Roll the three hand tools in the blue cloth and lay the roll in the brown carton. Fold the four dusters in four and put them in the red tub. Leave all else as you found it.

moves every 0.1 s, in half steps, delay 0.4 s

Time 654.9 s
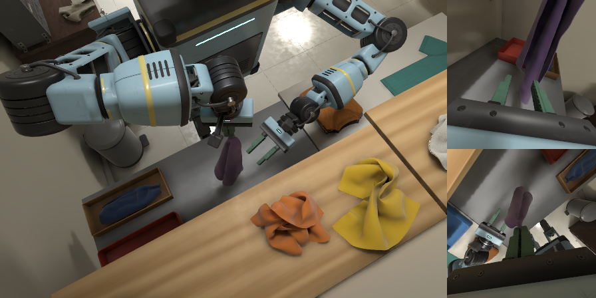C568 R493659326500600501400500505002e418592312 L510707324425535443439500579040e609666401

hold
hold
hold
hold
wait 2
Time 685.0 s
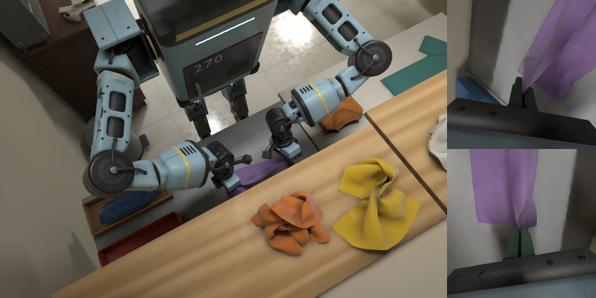C568 R492741308512596476557473422002e425646297 L546742326527585454451553569002e595667383

R493518515509500505500 L495518512500502503500
R494520513509500505500 L495518512
R495520512512498505500 L494518513
R497520510512498505500e499518502 L495518512
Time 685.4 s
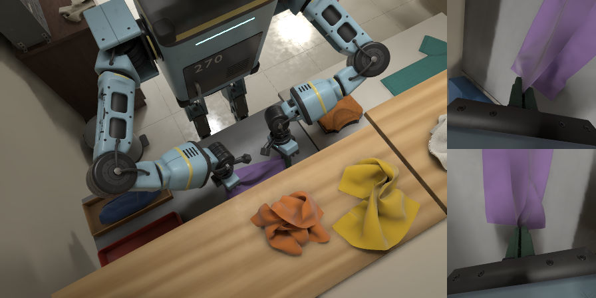C568 R490745312509598482558481421002e426648297 L545745330525585454451552570002e596670385

R497520510509500505500e497526503 L497518510502500501500
R496522507509500505500e497526503 L495520509
R498522506509500505500e502520504 L495520509
R498522506509500505500 L495518509502500501500
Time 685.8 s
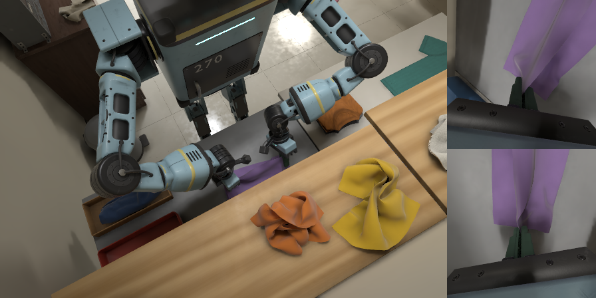C568 R489750315505599491560490420002e427650297 L544750333523586454451551571002e596672387

R499512504506500502500 L499510504
hold
hold
hold
